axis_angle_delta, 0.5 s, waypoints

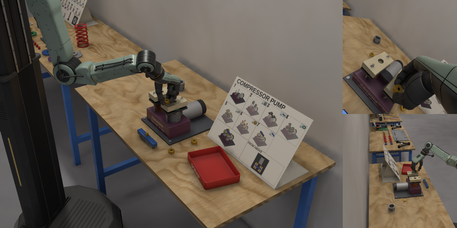R 517 148 190, 1 0 -100, 43 90 0, 18, tips 19 37 148, 31 75 150, 8 74 149, -13 51 67. Base. Camera 1029 -1315 1103, -27 80 -54, 95 31 -1

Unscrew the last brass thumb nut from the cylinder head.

position: -0.1 0.0 0.1; rotation: 0.00 0.01 1.00 39.5; gripper: 0.3; thumb: 0.0 0.7 -0.2; index: -0.1 -0.5 -0.2; middle: 0.0 -0.4 -0.2; ring: 0.0 0.1 0.0
base: 0.0 0.0 0.0
